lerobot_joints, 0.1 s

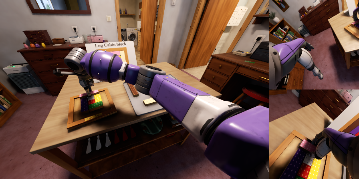R joints 116 17 -69 68 52 -87 54, 682 -69 45, -17 2 -98, 97 -16 -17, 28, tips 16 23 124, 24 66 126, 7 66 125, -10 43 55. L joints 114 79 -36 115 84 -98 32, 462 353 246, 0 0 -100, -100 0 0, 96, tips 15 12 123, 21 -106 124, 4 -106 125, -12 -107 122. Torso joints 260. Base. Head -35 37. Camera 199 -50 376, 65 -46 -61, -58 -81 0
{"right_j1.pos": 116.1, "right_j2.pos": 17.4, "right_j3.pos": -69.5, "right_j4.pos": 67.8, "right_j5.pos": 51.7, "right_j6.pos": -86.6, "right_j7.pos": 54.3, "right_grip.pos": 29, "right_thumb_x.pos": 15.5, "right_thumb_y.pos": 23.2, "right_thumb_z.pos": 124.3, "right_index_x.pos": 24.3, "right_index_y.pos": 65.7, "right_index_z.pos": 125.6, "right_middle_x.pos": 6.8, "right_middle_y.pos": 66.1, "right_middle_z.pos": 125.2, "right_ring_x.pos": -9.8, "right_ring_y.pos": 42.9, "right_ring_z.pos": 55.4, "left_j1.pos": 114.5, "left_j2.pos": 78.7, "left_j3.pos": -36.2, "left_j4.pos": 115.4, "left_j5.pos": 84.5, "left_j6.pos": -98.4, "left_j7.pos": 32.1, "left_grip.pos": 100, "left_thumb_x.pos": 15.1, "left_thumb_y.pos": 12.0, "left_thumb_z.pos": 123.1, "left_index_x.pos": 21.1, "left_index_y.pos": -105.7, "left_index_z.pos": 124.2, "left_middle_x.pos": 4.0, "left_middle_y.pos": -106.2, "left_middle_z.pos": 125.3, "left_ring_x.pos": -12.5, "left_ring_y.pos": -106.9, "left_ring_z.pos": 121.5, "t1.pos": 260.3, "forward.pos": 0.0, "left.pos": 0.0, "turn_left.pos": 0.0, "pan.pos": -35.5, "tilt.pos": 37.4}

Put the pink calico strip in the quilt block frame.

{"right_j1.pos": 116.5, "right_j2.pos": 16.1, "right_j3.pos": -69.0, "right_j4.pos": 64.3, "right_j5.pos": 53.3, "right_j6.pos": -87.0, "right_j7.pos": 52.1, "right_grip.pos": 13, "right_thumb_x.pos": 18.3, "right_thumb_y.pos": 51.8, "right_thumb_z.pos": 115.1, "right_index_x.pos": 21.9, "right_index_y.pos": 50.0, "right_index_z.pos": 120.7, "right_middle_x.pos": 5.9, "right_middle_y.pos": 52.7, "right_middle_z.pos": 120.0, "right_ring_x.pos": -9.8, "right_ring_y.pos": 42.9, "right_ring_z.pos": 55.3, "left_j1.pos": 114.5, "left_j2.pos": 78.7, "left_j3.pos": -36.2, "left_j4.pos": 115.4, "left_j5.pos": 84.5, "left_j6.pos": -98.4, "left_j7.pos": 32.1, "left_grip.pos": 100, "left_thumb_x.pos": 15.1, "left_thumb_y.pos": 12.0, "left_thumb_z.pos": 123.1, "left_index_x.pos": 21.1, "left_index_y.pos": -105.7, "left_index_z.pos": 124.2, "left_middle_x.pos": 4.0, "left_middle_y.pos": -106.2, "left_middle_z.pos": 125.3, "left_ring_x.pos": -12.5, "left_ring_y.pos": -106.9, "left_ring_z.pos": 121.5, "t1.pos": 260.3, "forward.pos": -0.1, "left.pos": -0.1, "turn_left.pos": 0.0, "pan.pos": -35.5, "tilt.pos": 37.4}
